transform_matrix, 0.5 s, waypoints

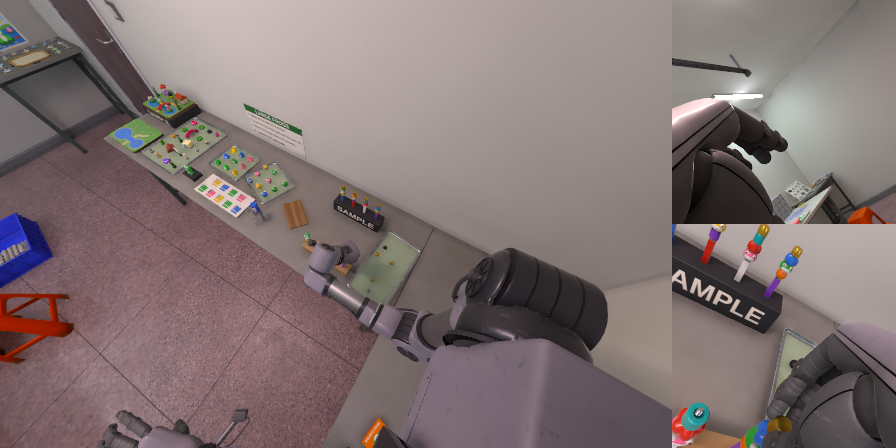R 349 -345 161, 1 1 -100, -29 -96 -1, 7, tips 15 37 124, 22 59 125, 5 58 125, -12 43 56, -28 40 51. L 443 257 384, 75 26 -61, -59 -17 -79, 96, tips 15 12 123, 26 -105 124, 5 -106 125, -16 -106 122, -40 -102 103. Base. Camera 197 -56 983, 28 -42 -87, -83 -55 0
right matrix: 0.958 -0.286 0.009 0.349 -0.286 -0.958 0.008 -0.345 0.007 -0.010 -1.000 0.161; gripper: 0.007; thumb: 0.015 0.037 0.124; index: 0.022 0.059 0.125; middle: 0.005 0.058 0.125; ring: -0.012 0.043 0.056; little: -0.028 0.040 0.051
left matrix: 0.309 -0.587 0.749 0.443 -0.951 -0.165 0.262 0.257 -0.030 -0.793 -0.609 0.384; gripper: 0.096; thumb: 0.015 0.012 0.123; index: 0.026 -0.105 0.124; middle: 0.005 -0.106 0.125; ring: -0.016 -0.106 0.122; little: -0.040 -0.102 0.103
base: 0.000 0.000 0.000

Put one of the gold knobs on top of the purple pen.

right matrix: 0.767 -0.642 -0.001 0.349 -0.642 -0.767 0.004 -0.345 -0.003 -0.002 -1.000 0.161; gripper: 0.000; thumb: 0.015 0.047 0.121; index: 0.022 0.055 0.123; middle: 0.005 0.054 0.124; ring: -0.012 0.043 0.055; little: -0.027 0.039 0.051
left matrix: 0.308 -0.587 0.749 0.443 -0.951 -0.165 0.262 0.257 -0.030 -0.793 -0.609 0.384
